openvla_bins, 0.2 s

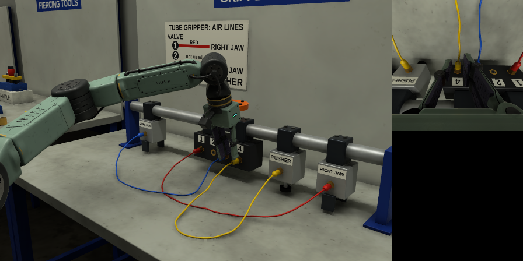R 92 59 1060, 19 88 44, -74 -16 65, 24. Base. Camera 1263, 0 -97 -26

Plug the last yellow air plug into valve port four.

115 117 110 143 134 108 86 128 128 128
